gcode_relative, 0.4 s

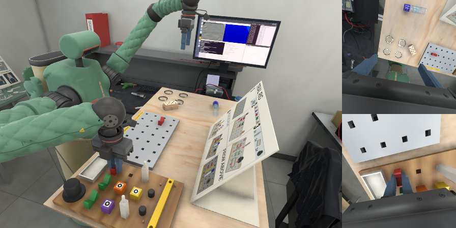R 558 -497 1110, 0 0 -100, 100 -6 0, 15. L 633 110 1401, 0 0 -100, 0 -100 0, 110. Base. Camera 817 -861 1581, -20 83 -52, 96 27 6

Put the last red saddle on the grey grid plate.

T1 G91 G1 X0.5 Y0.7 Z18.1 A0.0 B0.0 C0.0 S7.2
